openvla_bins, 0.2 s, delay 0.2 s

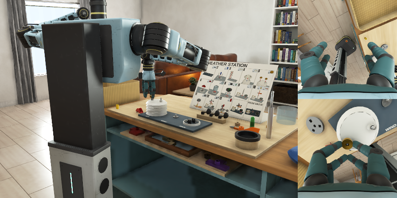R -1 -20 1407, 2 97 23, 20 23 -95, 20, tips 19 -18 130, 19 18 131, -19 6 127, -19 -6 127. L -354 -248 1501, 2 97 24, 94 -10 32, 94, tips 19 55 131, 19 -55 131, -19 -55 131, -19 55 131. Base. Camera 1292, -2 -97 -23

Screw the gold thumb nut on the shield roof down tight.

132 127 133 129 211 148 10 128 128 128 128 128 128 128 128 128 128 128 128 128 128 128 128 128 128 216 128 128 128 128 128 128 128 128 128 128 128 128 128 128 128
